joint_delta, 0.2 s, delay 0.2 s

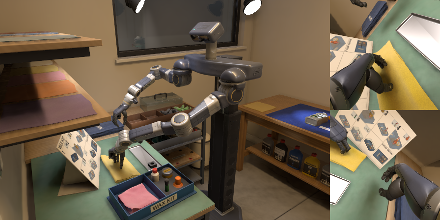R joints 84 87 -105 107 57 -46 44, 467 -375 951, 0 0 -100, 99 -12 0, 26, tips 15 26 124, 24 68 125, 6 67 125, -10 40 66, -21 39 59. L joints -14 67 -76 20 104 -50 -77, 591 -134 822, 14 0 -99, 2 100 0, 58, tips 15 -10 124, 24 -83 125, 6 -83 126, -10 -40 66, -21 -39 60. Torso joints 616. Base. Camera 955 988 1576, -49 -80 -35, -85 53 -3

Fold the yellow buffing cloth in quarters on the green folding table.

R500500500500500500500501t500499500i500500500m500500500r500500500l500500500 L500501499502499499503499t500500500i500500500m500500500r500500500l500500500 B500500500
